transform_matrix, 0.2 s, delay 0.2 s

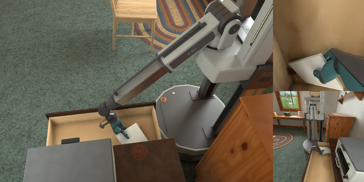R 546 257 523, -71 66 -25, 15 -20 -97, 6, tips 16 38 122, 21 59 122, 4 59 123, -13 58 118, -27 56 107. Camera 600 839 1769, -10 -59 -80, -99 15 2
matrix: 0.688 0.153 -0.710 0.546 0.725 -0.196 0.660 0.257 -0.038 -0.969 -0.246 0.523; gripper: 0.006; thumb: 0.016 0.038 0.122; index: 0.021 0.059 0.122; middle: 0.004 0.059 0.123; ring: -0.013 0.058 0.118; little: -0.027 0.056 0.107

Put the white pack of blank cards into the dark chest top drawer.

matrix: 0.690 0.247 -0.680 0.546 0.723 -0.270 0.635 0.256 -0.027 -0.930 -0.365 0.517; gripper: 0.008; thumb: 0.016 0.037 0.122; index: 0.021 0.060 0.122; middle: 0.004 0.060 0.123; ring: -0.013 0.059 0.118; little: -0.027 0.057 0.107
